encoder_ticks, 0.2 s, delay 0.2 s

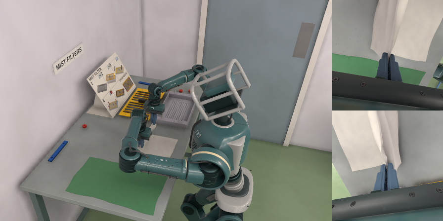R joints 110 57 -106 112 -77 81 -36, 422 -226 114, 1 11 -99, 100 -2 1, 3. L joints 97 15 -92 95 -82 83 -12, 425 -27 108, 0 -11 -99, -100 2 -1, 3. Torso joints 363. Base. Camera -14 1104 1171, 22 -79 -57, -96 -28 2
3300,2696,837,3327,1176,2969,1643,3,3151,2216,1006,3127,1111,2994,1917,3,363,0,0,2048

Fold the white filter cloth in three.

3257,2785,810,3512,1088,2922,1744,0,3116,2237,967,3302,1047,2942,2070,0,363,0,0,2048
